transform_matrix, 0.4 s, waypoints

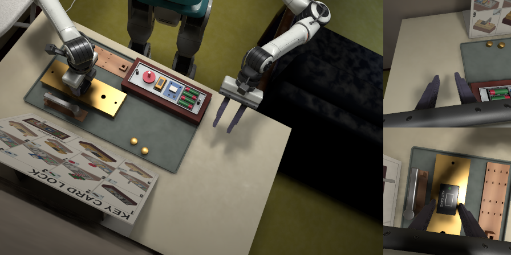R 548 -199 56, -4 -17 -98, -98 21 0, 62. L 591 309 126, 56 -10 -83, -17 -99 0, 41. Base. Camera 944 121 1044, -33 9 -94, -21 96 16
right matrix: -0.211 -0.977 -0.037 0.548 -0.961 0.215 -0.173 -0.199 0.177 -0.001 -0.984 0.056; gripper: 0.062
left matrix: 0.814 -0.168 0.556 0.591 -0.138 -0.986 -0.097 0.309 0.565 0.002 -0.825 0.126; gripper: 0.041
base: 0.000 0.000 0.000

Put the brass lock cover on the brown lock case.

right matrix: -0.211 -0.977 -0.036 0.548 -0.961 0.214 -0.173 -0.199 0.177 -0.002 -0.984 0.053; gripper: 0.041
